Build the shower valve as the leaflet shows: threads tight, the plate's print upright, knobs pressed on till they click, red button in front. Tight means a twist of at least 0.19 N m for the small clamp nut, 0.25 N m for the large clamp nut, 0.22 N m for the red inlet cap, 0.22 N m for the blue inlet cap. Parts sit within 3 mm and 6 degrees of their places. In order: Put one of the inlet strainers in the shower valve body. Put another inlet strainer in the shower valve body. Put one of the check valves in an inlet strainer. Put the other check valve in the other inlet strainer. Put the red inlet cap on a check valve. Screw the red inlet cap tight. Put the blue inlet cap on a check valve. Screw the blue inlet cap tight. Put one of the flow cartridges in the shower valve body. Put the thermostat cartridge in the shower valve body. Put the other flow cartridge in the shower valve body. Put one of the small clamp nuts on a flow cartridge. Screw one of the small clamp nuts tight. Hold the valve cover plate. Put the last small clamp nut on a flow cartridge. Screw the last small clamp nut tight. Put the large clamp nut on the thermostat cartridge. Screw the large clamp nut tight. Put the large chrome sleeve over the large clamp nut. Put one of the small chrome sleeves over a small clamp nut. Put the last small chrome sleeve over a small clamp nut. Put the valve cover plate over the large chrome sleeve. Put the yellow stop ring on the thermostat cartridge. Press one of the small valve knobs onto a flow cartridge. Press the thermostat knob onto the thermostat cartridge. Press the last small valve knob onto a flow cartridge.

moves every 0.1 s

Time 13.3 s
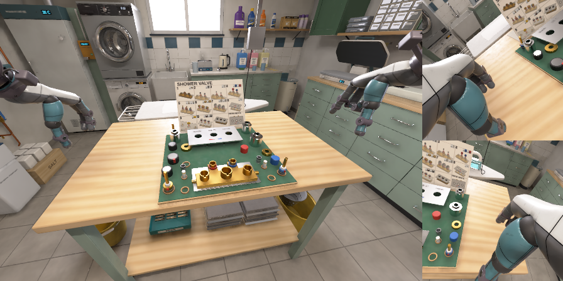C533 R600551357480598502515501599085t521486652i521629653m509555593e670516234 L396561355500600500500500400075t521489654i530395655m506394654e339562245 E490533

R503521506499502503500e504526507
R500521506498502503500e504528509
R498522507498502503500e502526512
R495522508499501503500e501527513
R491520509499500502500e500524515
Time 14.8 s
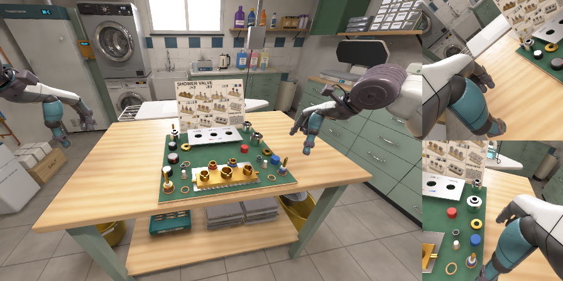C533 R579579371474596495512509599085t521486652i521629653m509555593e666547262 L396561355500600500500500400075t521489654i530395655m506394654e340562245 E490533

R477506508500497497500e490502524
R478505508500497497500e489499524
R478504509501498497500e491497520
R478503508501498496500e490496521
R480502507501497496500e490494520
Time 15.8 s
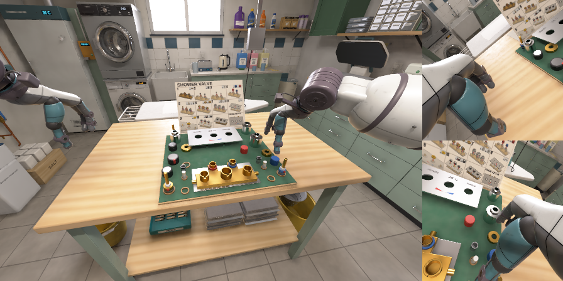C533 R558582380488599495504505600085t521486652i521629653m509555593e655543285 L395562355500600500500500400075t521489654i530395655m506394654e339562245 E490533

R488499504502498496500e492493512
R489497504501499496500e493492511
R491498504501499496500e492491511
R492499504502499497500e494492508
R492498503502499497500e495492507
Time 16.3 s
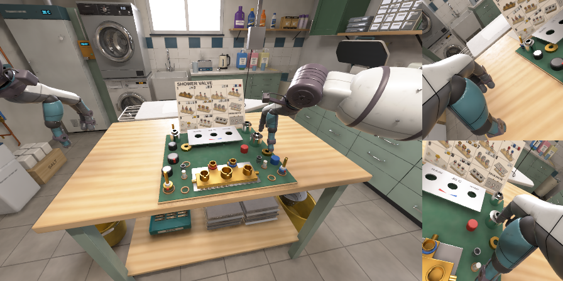C533 R553581382495600498502502600085t521486652i521629653m509555593e651537291 L396561355500600500500500400075t521489654i530395655m506394654e340562245 E490533

R494498502501499497500e495491506
R496498502e496492505
R496498502501499498500
R497500502
R498499502501500499500
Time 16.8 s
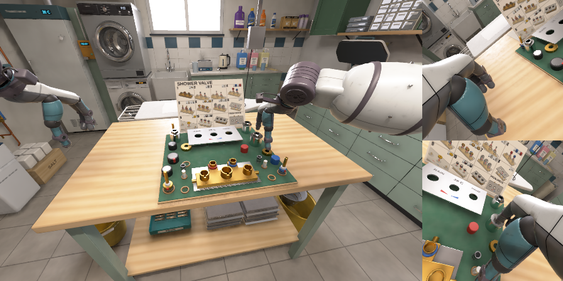C533 R551579383499600500500500600085t521486652i521629653m509555593e648534293 L396561355500600500500500400075t521489654i530395655m506394654e340562245 E490533

R499500501
hold
hold
hold
R501507500500503500500t500503501i500497501
R502514499500508500500t500507502i500494502e496500504
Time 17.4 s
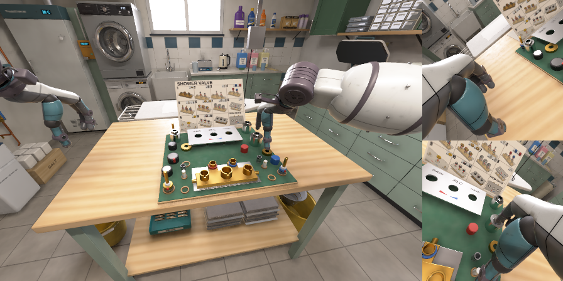C533 R551580384500600500502500600084t521487652i521629653m509555593e648534294 L396561355500600500500500400075t521489654i530395655m506394654e340562245 E490533

R502522499500512499500t500510501i500490501e494502507
R502526500500514499500t500511501i500489501e493505509
R503528499500515500500t500510500i500489500e494507508
R503526500500514500500t500510500i500491500
R503520500500511500500t500510500i500490500
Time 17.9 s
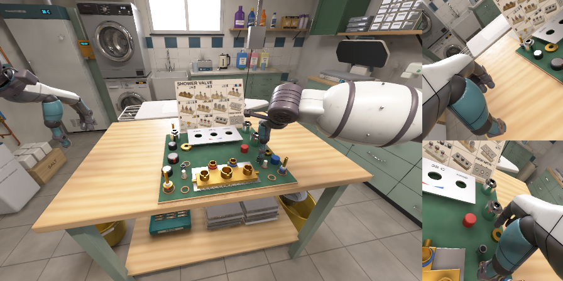C533 R552594383500600500527500596061t522502654i521612655m509555593e645537298 L396561355500600500500500400075t521489654i530395655m506394654e340562245 E490533

R502514499500507499500t500510500i500489500
R500507499500504499500t500510500i500489500
Rt500509500i500489500
Rt500509500i501489500
Rt500509500i501490500
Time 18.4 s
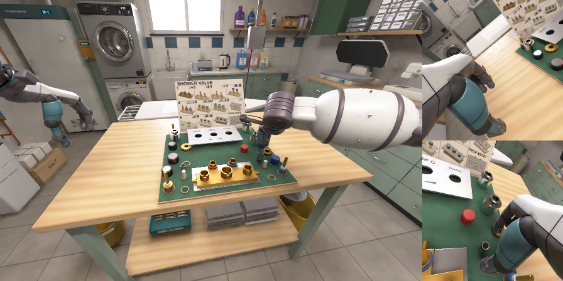C533 R553598383501600500534500594038t522517654i522595655m509555593e644538299 L396561355500600500500500400075t521489654i530395655m506394654e340562245 E490533

Rt500509500i500495500
Rt500499500
Rt500507499i501490499m500500498
Rt500501500i500498500m500499500
Rt500505500m500500501
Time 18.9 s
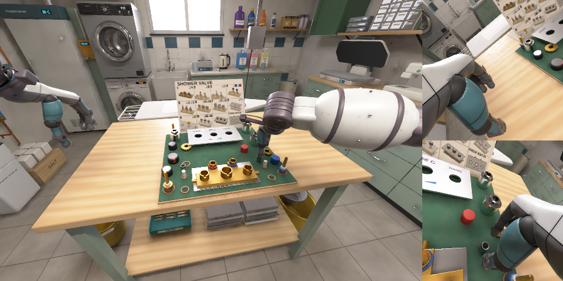C533 R553598383501600500534500594024t522525653i523585654m509554592e643538299 L396561355500600500500500400075t521489654i530395655m506394654e340562245 E490533

R501501501m500500501
R502508503
R502516505
R502518505500499501500
R501515503
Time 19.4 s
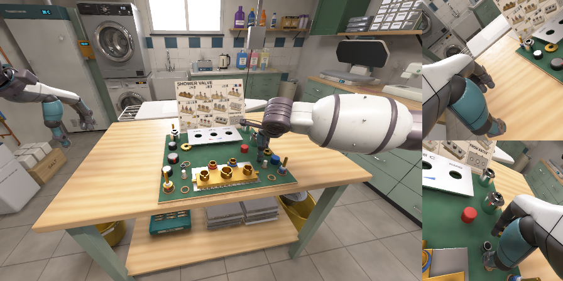C533 R553603385500600500534500594024t522527654i522588655m509554593e643541299 L396561355500600500500500400075t521489654i530395655m506394654e340562245 E490533

R501512501
R500511500e500500500
R500507500
hold
hold
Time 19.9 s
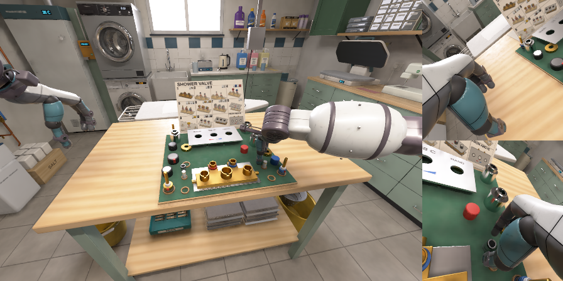C533 R553608385500600500533500594024t522527654i522588655m509554593e643542300 L396562355500600500500500400075t521489654i530395655m506394654e339562245 E490533

Rt499503500i500498500
Rt500507500i501494500
Rt500510500i501491500
Rt500511500i501489500
Rt500505500i501495500
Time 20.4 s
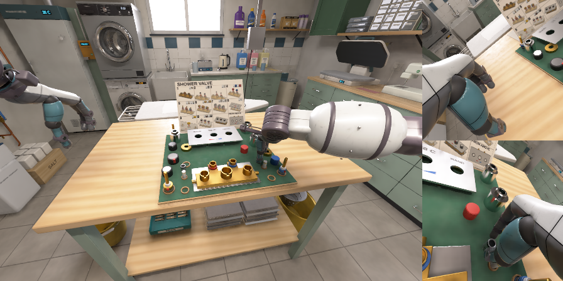C533 R553608385500600500533500594008t522538654i523578655m509554593e643542300 L396562355500600500500500400075t521489654i530395655m506394654e339562245 E490533

Rt500504499i501495499m500500499
Rt500508498i501492498m500500496
Rt501510497i501491497
R500499500i501492498m500500496
R498492499500499500500i501492498m500500496
